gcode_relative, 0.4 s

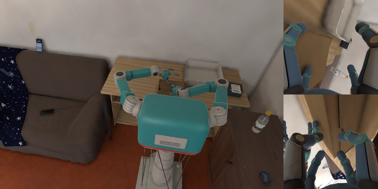R 415 -4 119, 77 31 -56, -56 74 -36, 39, tips 0 -27 123, 27 0 124, 0 26 123, -26 0 123. L 567 15 136, 44 -75 -50, 82 11 56, 114, tips 0 61 124, 60 0 124, 0 -66 122, -60 0 123. Base. Camera -766 91 1155, 72 11 -69, 17 -99 2

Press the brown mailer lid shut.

T1 G91 G1 X36.3 Y-83.1 Z26.6 A-5.9 B2.4 C-6.0 S39.7
T2 G91 G1 X-41.9 Y-0.1 Z13.1 A-0.1 B-7.0 C0.5 S109.2
T2 M100 (middle) 0.0 5.1 1.0
